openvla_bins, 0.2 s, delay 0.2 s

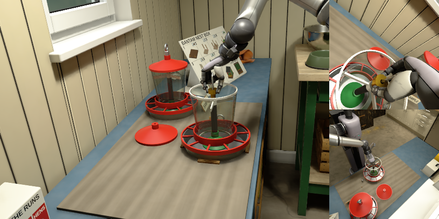R 154 -62 1026, 8 97 24, -84 -6 53, 12, tips 13 23 104, 12 58 104, 5 37 60, -8 34 53. Base. Camera 569, -10 -92 -39

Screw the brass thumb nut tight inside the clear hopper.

128 128 128 135 207 161 0 128 131 127 128 125 127 128 128 127 128 128 127 128 128 128
